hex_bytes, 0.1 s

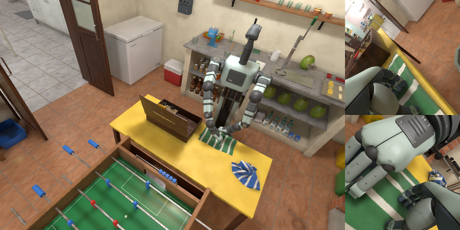R 479 1266 963, 0 100 0, 86 0 -51, 40, tips 13 13 105, 18 65 105, 3 65 105, -10 66 102. L 527 1265 1045, 1 100 0, 85 -1 -52, 40, tips 13 -13 104, 18 -66 105, 3 -65 105, -11 -66 102. Base. Camera 1281, 6 71 70, 100 -8 0

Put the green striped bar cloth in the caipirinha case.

7F980680A8008008008048008008008008008008008008008008008007F980880A800800800809800800800800800800800800800800800800800800800
